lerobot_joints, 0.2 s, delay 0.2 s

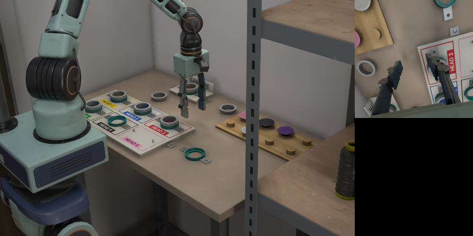R joints -35 38 -43 112 36 44 59, 481 4 73, 0 0 -100, -100 -3 0, 61. Torso joints 399. Base. Camera -537 -1224 876, 54 70 -47, 77 -63 -5
{"j1.pos": -34.8, "j2.pos": 37.6, "j3.pos": -43.0, "j4.pos": 112.2, "j5.pos": 36.2, "j6.pos": 44.5, "j7.pos": 58.9, "grip.pos": 44, "t1.pos": 398.7, "forward.pos": 0.0, "left.pos": 0.0, "turn_left.pos": 0.0}

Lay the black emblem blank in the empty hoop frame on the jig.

{"j1.pos": -21.3, "j2.pos": 46.3, "j3.pos": -41.3, "j4.pos": 95.4, "j5.pos": 36.8, "j6.pos": 52.2, "j7.pos": 53.8, "grip.pos": 44, "t1.pos": 398.5, "forward.pos": 0.0, "left.pos": 0.0, "turn_left.pos": 0.0}
